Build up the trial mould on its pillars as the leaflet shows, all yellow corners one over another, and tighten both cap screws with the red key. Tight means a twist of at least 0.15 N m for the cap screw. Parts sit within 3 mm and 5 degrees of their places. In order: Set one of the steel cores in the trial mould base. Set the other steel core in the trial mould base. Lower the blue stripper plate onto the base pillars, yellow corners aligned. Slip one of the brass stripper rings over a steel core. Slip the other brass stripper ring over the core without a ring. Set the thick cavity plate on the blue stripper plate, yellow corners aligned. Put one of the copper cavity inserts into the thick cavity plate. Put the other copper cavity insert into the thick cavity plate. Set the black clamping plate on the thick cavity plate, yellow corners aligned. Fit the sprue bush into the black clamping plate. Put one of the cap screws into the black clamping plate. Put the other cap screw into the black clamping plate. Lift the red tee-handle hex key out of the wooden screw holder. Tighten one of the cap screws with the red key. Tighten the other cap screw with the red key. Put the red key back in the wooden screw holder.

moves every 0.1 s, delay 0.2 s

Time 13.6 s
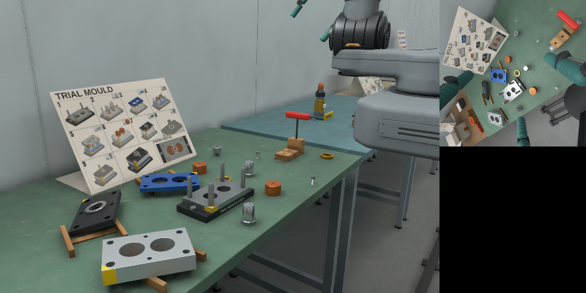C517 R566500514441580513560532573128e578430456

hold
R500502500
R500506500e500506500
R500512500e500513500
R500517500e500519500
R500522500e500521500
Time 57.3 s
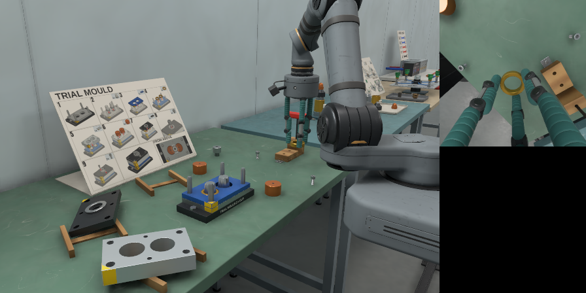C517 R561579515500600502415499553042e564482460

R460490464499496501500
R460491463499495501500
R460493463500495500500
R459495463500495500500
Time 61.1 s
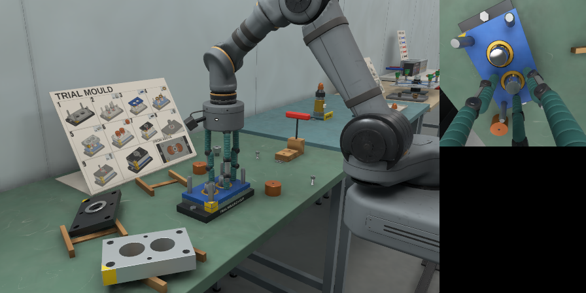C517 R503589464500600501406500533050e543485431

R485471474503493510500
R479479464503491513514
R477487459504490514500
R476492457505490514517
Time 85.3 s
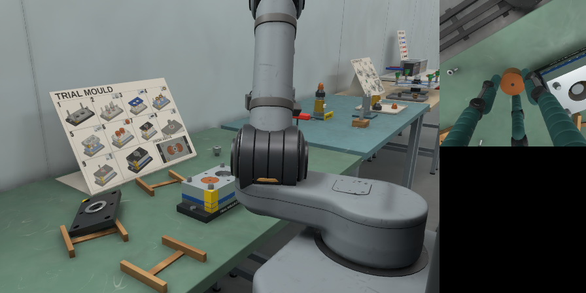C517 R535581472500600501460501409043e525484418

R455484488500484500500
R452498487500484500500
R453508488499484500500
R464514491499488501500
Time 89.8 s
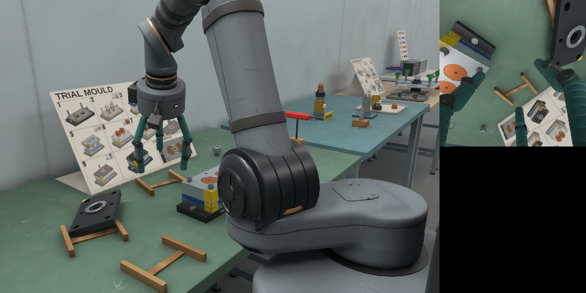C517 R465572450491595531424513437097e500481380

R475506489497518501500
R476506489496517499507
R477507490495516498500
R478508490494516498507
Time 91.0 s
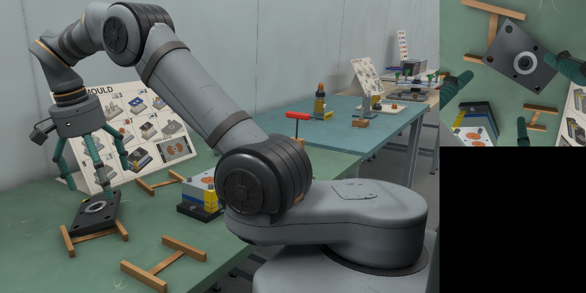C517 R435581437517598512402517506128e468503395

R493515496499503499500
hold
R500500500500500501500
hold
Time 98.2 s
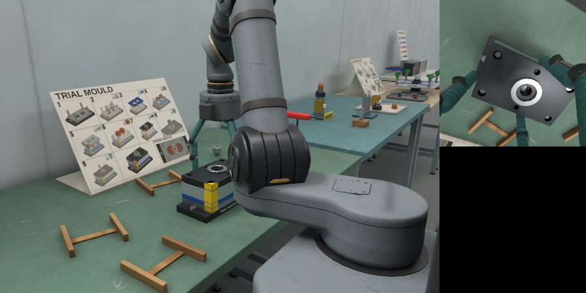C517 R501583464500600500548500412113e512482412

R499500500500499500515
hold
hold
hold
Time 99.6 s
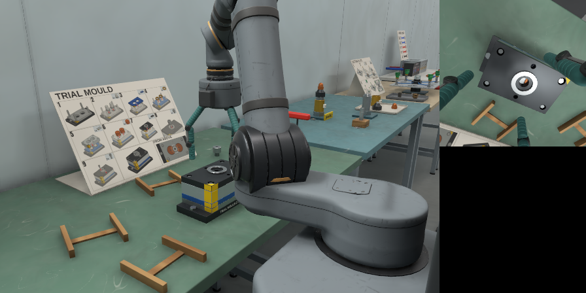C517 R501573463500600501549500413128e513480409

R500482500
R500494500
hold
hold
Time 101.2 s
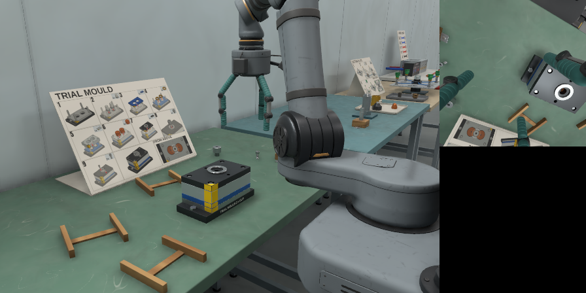C517 R524560491501600500549500413128e538478434

B500432500
B500434500
B500437500
B500441500
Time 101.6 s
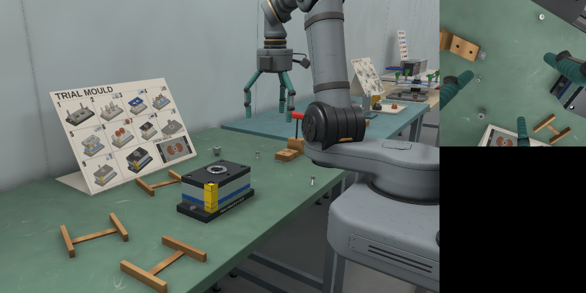C517 R543560515500600500549500413128e556478458

B501446500
B501452499
B500460499
B500468500
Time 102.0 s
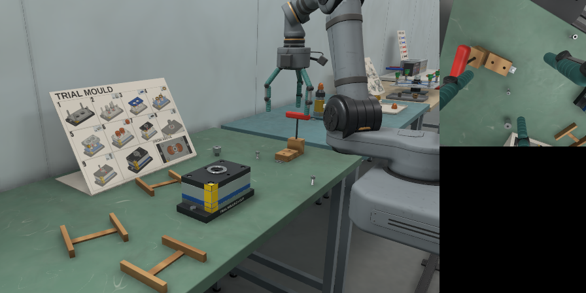C517 R559560536500600500549500413128e573478479

B500477500
B500486500
hold
hold
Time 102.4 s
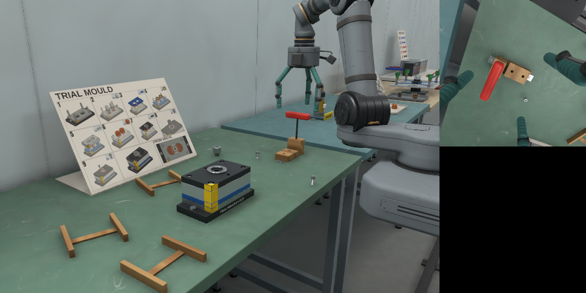C517 R568560546500600500549500413128e582478490

R497499499500500500493 B500500500
R489494501502500501500
R479491503505500503482
R464494502509500507500
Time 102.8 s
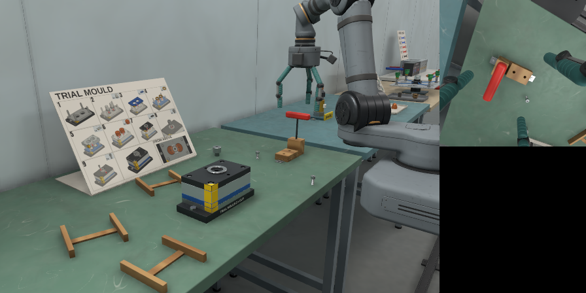C517 R569559548500600500549500413128e583479491

R452500502513499510482
R449505503515499511500
R448507504515500511479
R448510503511500508500
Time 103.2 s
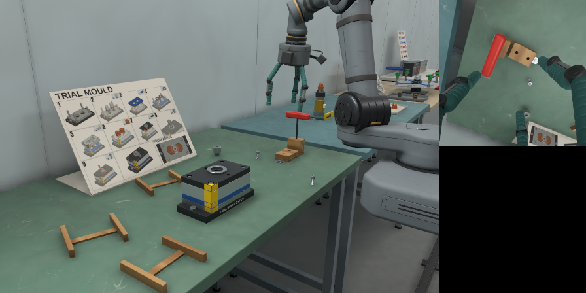C517 R557557549493599510549512413109e580478485

R447513502506499504482
R446516502502499501500
R447518502499499499479
R450520501493499495500
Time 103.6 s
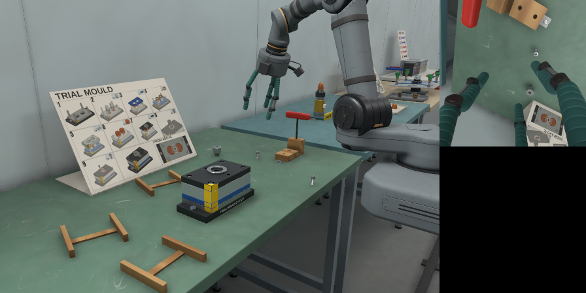C517 R532562551481594528547533418082e573479480

R455522501488499492484
R462524502487500491500
R468524501488500492500
R474524499490499494500
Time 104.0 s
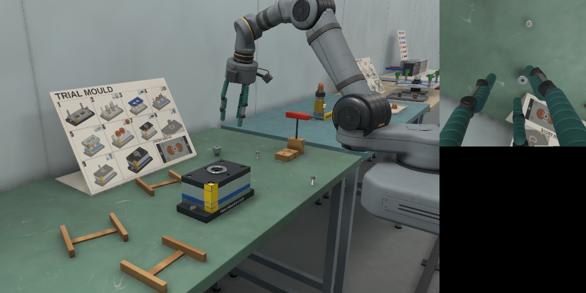C517 R510570552489598517550521416057e556490494

R481527499493499496500
R488524500495500498500
R494513500
R498503501
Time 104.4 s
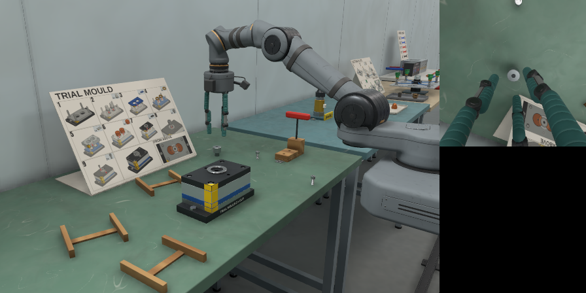C517 R500579552499600503552503414050e542510510

hold
R500500501500500500500
hold
R500500500
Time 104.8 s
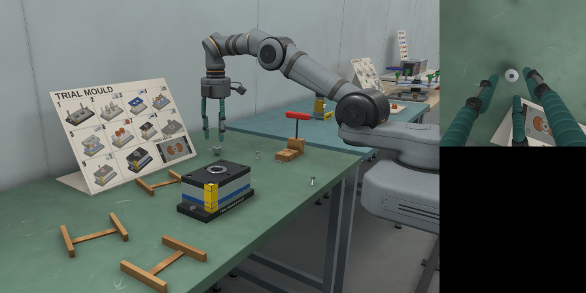C517 R497584552500600500551500414050e541514512

R500503500500500500492
R501513501
R501521502
R501522501
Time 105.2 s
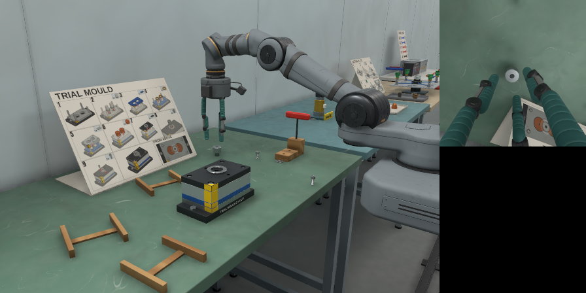C517 R497585552500600500551500414049e541514512

R500518500
R500509500
hold
R500499501501500500500
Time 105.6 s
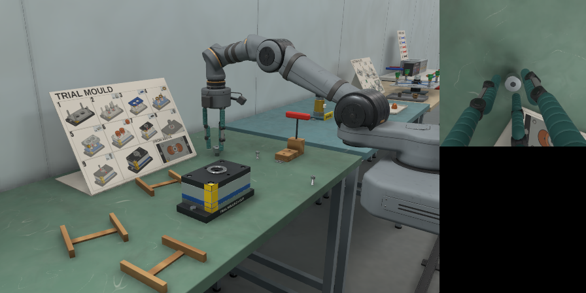C517 R498594552500600500551499414042e540516512

R500500500501500500481
hold
hold
hold
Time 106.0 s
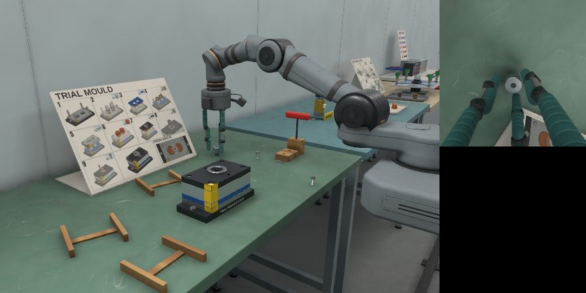C517 R498594552500600501551500414042e540515511

hold
hold
hold
hold
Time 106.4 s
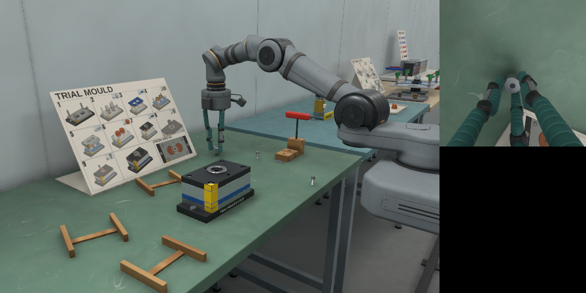C517 R498594552500600501551500414029e540515511

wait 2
R500490499
R500479496
R501471484
R501469470
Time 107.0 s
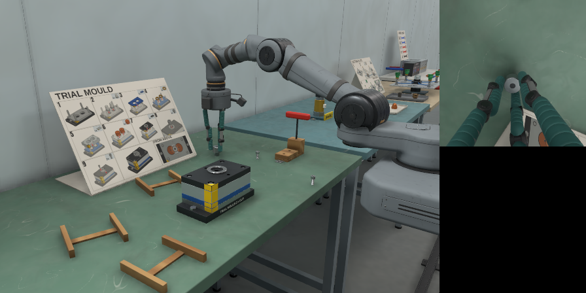C517 R498593552500600501552500414029e540515511

R501471457
R501476451
R502480449
R502483449
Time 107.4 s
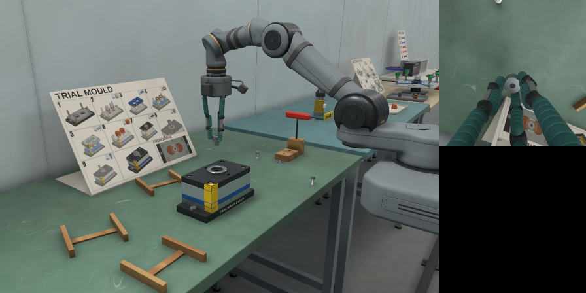C517 R498580541499600501551501414029e543503501

R502485448
R502486447
R502488447
R502489447
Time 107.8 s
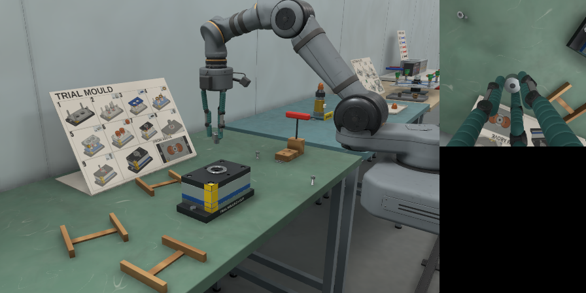C517 R498573521499600501551501414029e546491485

R501491447
R501492446499500499500
R502493446
R502494446
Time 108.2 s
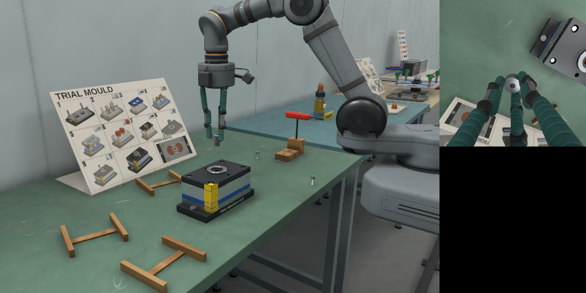C517 R498568495500600501551501414029e551484469

R501497446
R501501449
R501506460
R501509472
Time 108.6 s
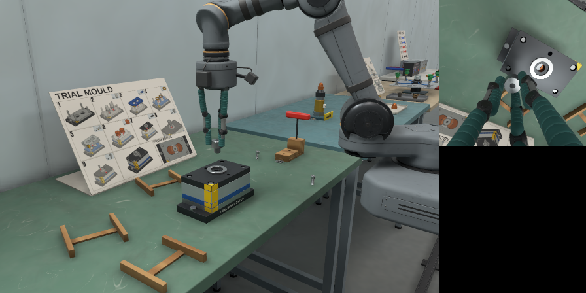C517 R498566475500600501551501414029e554481456

R501507486
hold
hold
hold
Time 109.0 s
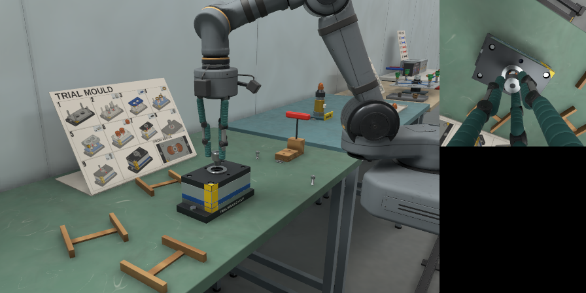C517 R498569459501600501551500414029e554481449

R499504501
R498510501501500500500
R498513501
R499512500
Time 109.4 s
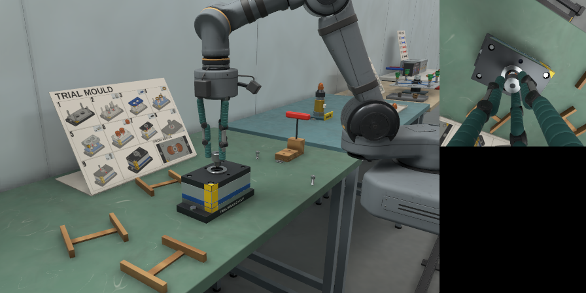C517 R498569459500600500551500414029e554481449

R500510500
R500509501
hold
R500501500
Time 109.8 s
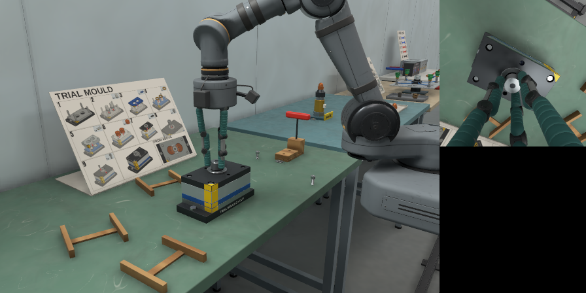C517 R498574459501600501551500414029e552482449

hold
hold
R500500500500500500510
R500500500500500500509
hold
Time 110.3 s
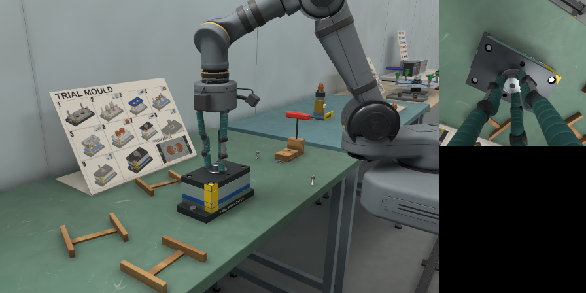C517 R498576459500600501551501414029e552482449

hold
hold
hold
R500490500
R503480502
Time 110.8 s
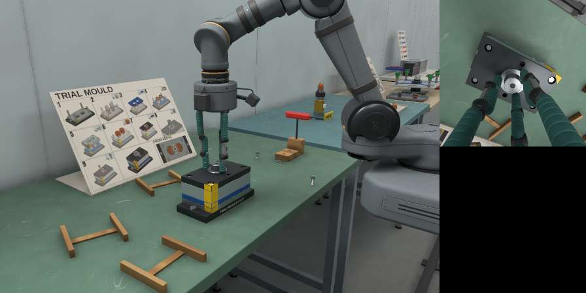C517 R498576459500600501551501414038e552482449

R517480508502500504500
R532486515505500509497e551483490
R543492519507500513500e567484485
R546499520508500514496e572490483
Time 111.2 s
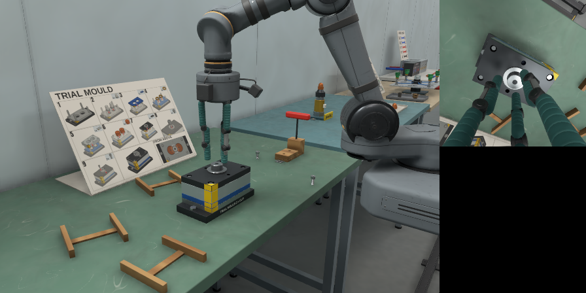C517 R501570461498600502551503414038e558479449

R538504517506500510500
R529504513504500505500
R523504511503500503500e526503490
R523505511502500503500e518503478
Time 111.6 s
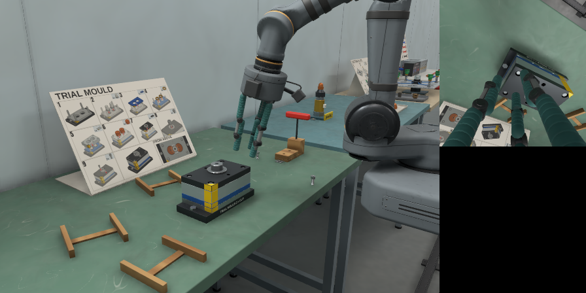C517 R517569468479597511549520415038e587475442

R526505511501500502500e508502468
R529506511e501500468
R530507512e496499474
R535509515499500496497e490498486
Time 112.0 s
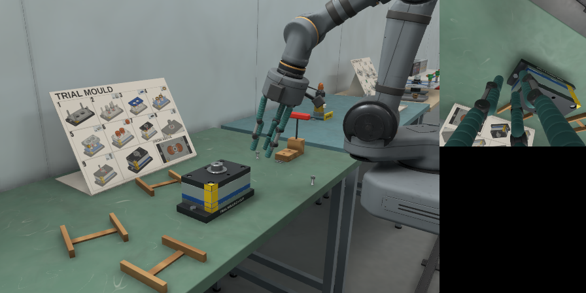C517 R530571473473595515548527416034e595476433

R544513518496500490500e482497503
R549517520493501485496e476496519
R550520520491501483500e475497533
R544521517492500484500e480499536
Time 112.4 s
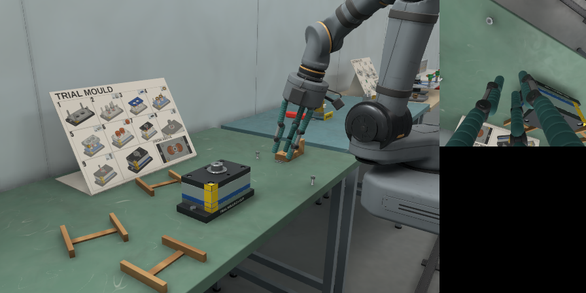C517 R546575479478597512550522416031e591476427

R532522512495500489500
R519517507498500493500
R508508503
hold
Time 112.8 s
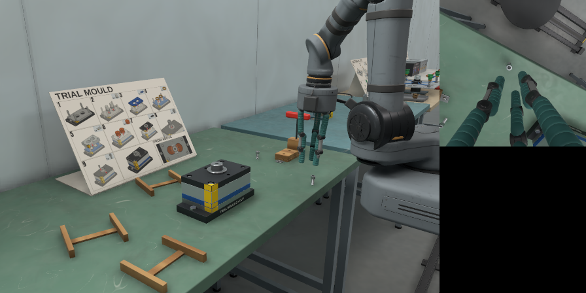C517 R563583485496600501552503414029e583475441

hold
R500500500
R500505500500500500495
R501515501500500499500
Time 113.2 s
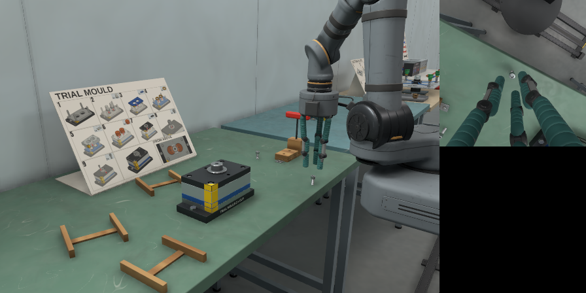C517 R566586486500600500552500414029e582475443

R501520501e494505513
R500520500
R500513500
R501505500
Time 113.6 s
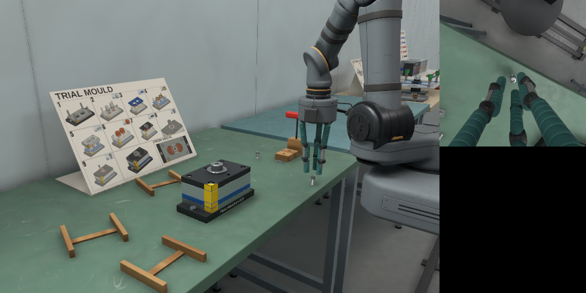C517 R566592487501600499552499414024e580476447

R500501500
R500500500
R500500500500500500484
hold
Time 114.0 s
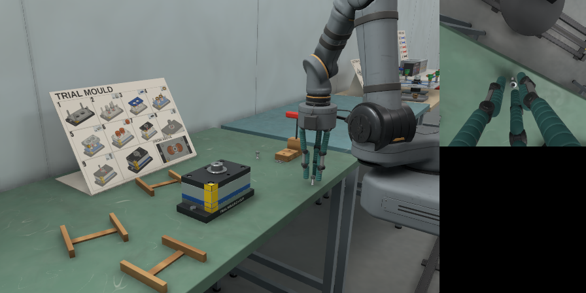C517 R566595487501600500552499414024e579477450

hold
hold
hold
hold
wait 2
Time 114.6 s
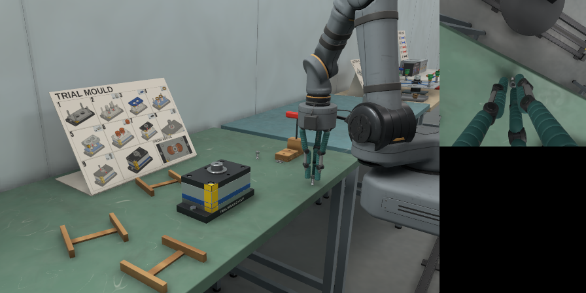C517 R566595487501600500552499414013e579477450

hold
hold
hold
hold
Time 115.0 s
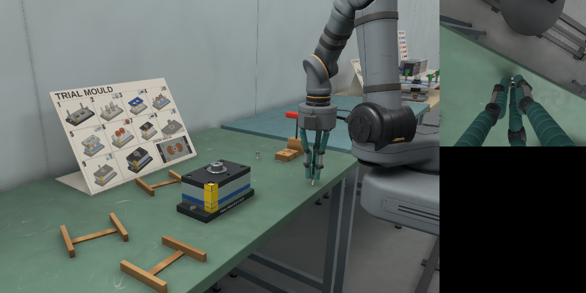C517 R566595487501600500552499414012e579477450

R499490500
R497479498500499500500
R487470493500497500500
R475467486500495500500
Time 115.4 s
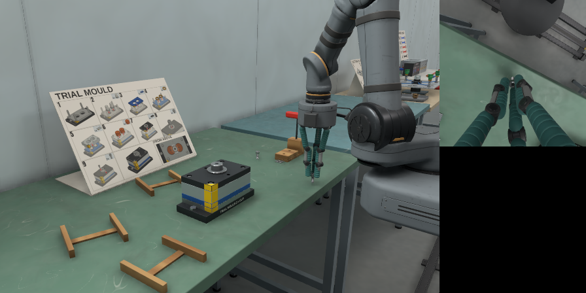C517 R566592487501600500552500414012e580477448

R465469480500494500500
R459474477499493500500
R456478476499492500500
R454482475499492501500
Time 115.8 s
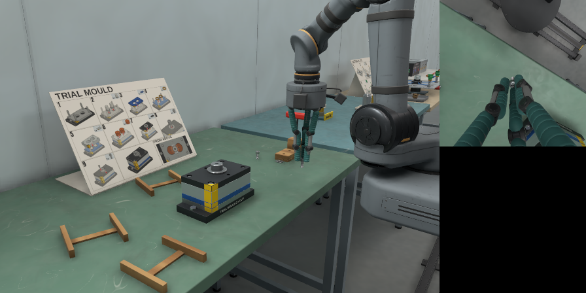C517 R556580481501600501557500418012e583476438

R453484473499492501500
R453486473499492501500e482505497
R452489473499492501500
R452492473500492502500
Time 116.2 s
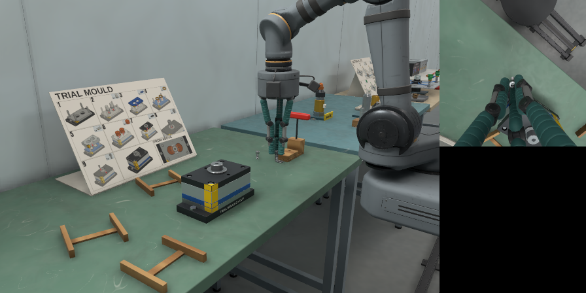C517 R537571471502600500566499425012e579476436

R451496473500492502500
R454500474499493501500
R464508480499495501500
R477514487
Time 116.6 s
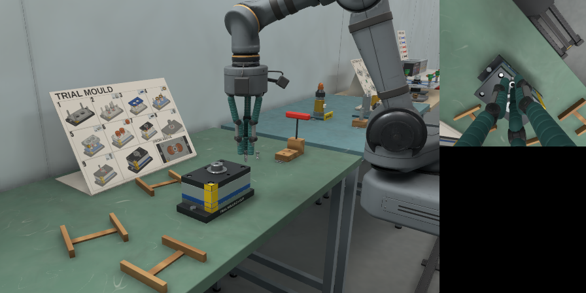C517 R514567458502600501575499434012e567480436

R489510493
hold
hold
hold
